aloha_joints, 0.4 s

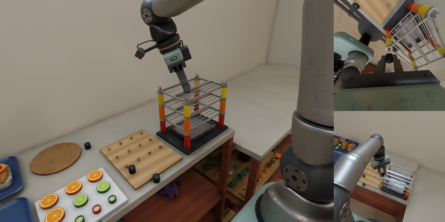R joints 17 4 25 107 -15 85 -39, 399 -12 250, -23 -26 -94, 76 -65 0, 21. Torso joints 485. Base. Camera 0 391 471, 69 -55 -47, -65 -76 -5
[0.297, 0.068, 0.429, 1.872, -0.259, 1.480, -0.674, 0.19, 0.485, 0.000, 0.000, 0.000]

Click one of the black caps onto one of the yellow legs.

[0.290, 0.094, 0.427, 1.930, -0.271, 1.401, -0.644, 0.10, 0.485, 0.000, 0.000, 0.000]
